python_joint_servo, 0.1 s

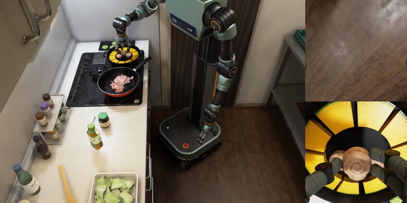R joints -14 48 125 41 -106 49, 327 -392 980, -6 -13 -99, 91 -42 1, 34, tips 0 -26 145, 12 24 146, -12 25 146. L joints -17 6 43 0 -20 0, 140 316 555, 10 9 -99, -99 4 -9, 126, tips 0 75 145, 12 -74 147, -12 -74 147. Torso joints 847. Base. Camera 1020 1031 2063, -38 -59 -72, -82 58 -5
right.servo_j([-0.250, 0.834, 2.177, 0.716, -1.845, 0.857])
right.gripper.move(0.034)
right.move_thumb(0.000, -0.026, 0.145)
right.move_index(0.012, 0.024, 0.146)
right.move_middle(-0.012, 0.025, 0.146)
left.servo_j([-0.296, 0.100, 0.747, -0.006, -0.355, 0.008])
left.gripper.move(0.126)
left.move_thumb(0.000, 0.075, 0.145)
left.move_index(0.012, -0.074, 0.147)
left.move_middle(-0.012, -0.074, 0.147)
torso.move(0.847)
base.move(0.000, 0.000, 0.000)

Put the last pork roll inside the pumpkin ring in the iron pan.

right.gripper.move(0.019)
right.move_thumb(0.000, -0.024, 0.145)
right.move_index(0.012, 0.022, 0.146)
right.move_middle(-0.012, 0.023, 0.146)
